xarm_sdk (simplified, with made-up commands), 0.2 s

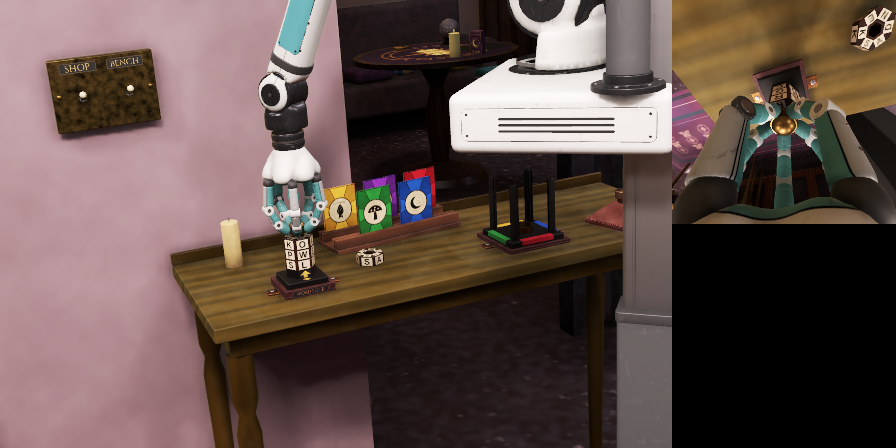R 568 -92 124, 1 0 -100, -89 45 -1, 25, tips 0 -21 146, 19 -7 146, 12 16 146, -12 17 146, -19 -6 146. Base. Camera -208 1381 632, 41 -86 -29, -91 -40 -9
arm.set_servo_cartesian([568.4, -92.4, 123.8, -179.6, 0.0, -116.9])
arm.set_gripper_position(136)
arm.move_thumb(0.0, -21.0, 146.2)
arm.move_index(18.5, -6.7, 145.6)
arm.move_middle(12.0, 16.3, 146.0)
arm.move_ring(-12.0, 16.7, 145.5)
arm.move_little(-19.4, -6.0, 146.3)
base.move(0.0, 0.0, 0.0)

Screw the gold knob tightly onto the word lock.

arm.set_servo_cartesian([567.9, -91.8, 122.3, -180.2, 0.0, -137.3])
arm.set_gripper_position(55)
arm.move_thumb(0.0, -6.2, 138.3)
arm.move_index(0.9, -0.4, 135.6)
arm.move_middle(1.9, -1.4, 134.1)
arm.move_ring(-3.9, -0.2, 135.6)
arm.move_little(0.5, -0.1, 134.4)
base.move(0.0, 0.1, 0.0)
